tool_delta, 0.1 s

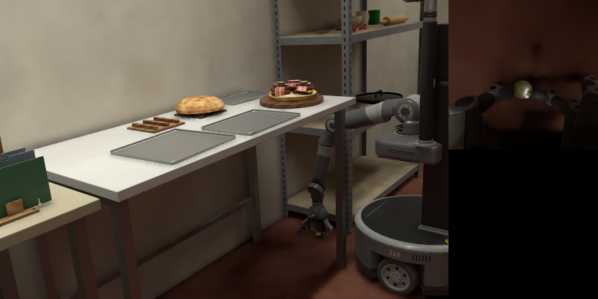R 435 1233 2422, 0 100 0, -76 1 65, 30, tips 0 -28 158, 30 112 166, 0 25 159, -30 112 167. Base. Camera 1252, -2 28 96, 100 8 0

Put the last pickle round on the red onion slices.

R500500492500500500497t500501499i500499500m500498499r500501499 B500500500
